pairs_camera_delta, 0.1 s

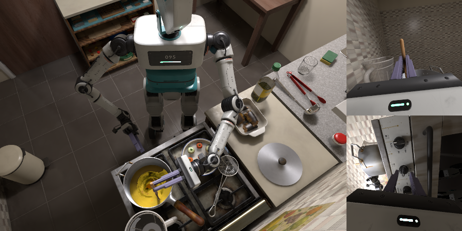R -190 198 1245, 50 75 -42, 26 33 91, 40. L -69 271 820, -89 29 -35, -43 -79 44, 11. Base. Camera 1978, -1 -48 -88

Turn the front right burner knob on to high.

R: position x=+0 y=+0 z=+0 | L: position x=+18 y=-26 z=+14 rotation rx=-0.1 ry=+0.0 rz=+0.2 grip=-11 | base forward=+0 left=+0 turn_left=+0.0
